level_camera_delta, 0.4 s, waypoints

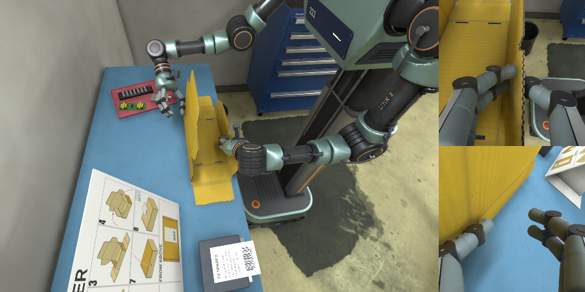R -129 570 566, 33 54 -78, -65 -47 -59, 43, tips 0 -32 146, 12 28 147, -12 27 146. L 71 616 479, -19 63 76, 98 5 20, 0, tips 0 10 146, 12 -1 143, -12 -8 146. Base. Camera 662, 5 81 59, 100 -6 0

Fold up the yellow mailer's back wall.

R455524532501530486498t500502500i500499500m500500500 L490502498506500463500t500475486i500510495m500517492 B500500500
